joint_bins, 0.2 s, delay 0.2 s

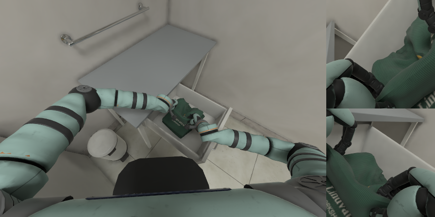R joints 24 54 -60 126 21 -83 135, 389 -172 138, 15 34 -93, 91 -41 0, 10, tips 11 36 103, 18 56 105, 4 61 104. L joints 77 19 -93 83 48 -54 78, 478 -85 138, 4 4 -100, -75 67 0, 7, tips 13 -28 105, 16 -48 105, 4 -49 105. Torso joints 232. Base. Head -3 52. Camera 138 -5 731, 50 -3 -86, -5 -100 1

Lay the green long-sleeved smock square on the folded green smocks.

126 124 126 125 124 129 128 0 128 128 128 128 128 128 128 128 128 125 128 128 128 124 129 129 0 128 128 128 128 128 128 128 128 128 128 128 128 128 128 128
